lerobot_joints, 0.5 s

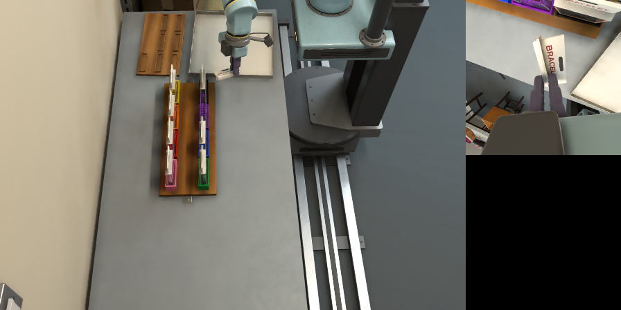R joints -52 30 -7 106 16 36 -7, 401 417 150, 6 30 -95, 43 -87 -25, 8. Torso joints 495. Base. Camera 434 1413 1281, -1 -53 -85, -100 2 0
{"j1.pos": -52.5, "j2.pos": 30.0, "j3.pos": -6.8, "j4.pos": 106.3, "j5.pos": 15.9, "j6.pos": 35.9, "j7.pos": -7.4, "grip.pos": 11, "t1.pos": 494.8, "forward.pos": 0.0, "left.pos": 0.0, "turn_left.pos": 0.0}

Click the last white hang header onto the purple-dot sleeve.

{"j1.pos": -50.9, "j2.pos": 38.7, "j3.pos": 2.5, "j4.pos": 111.6, "j5.pos": 26.3, "j6.pos": 15.5, "j7.pos": -8.0, "grip.pos": 0, "t1.pos": 495.0, "forward.pos": -0.1, "left.pos": 0.3, "turn_left.pos": 0.0}
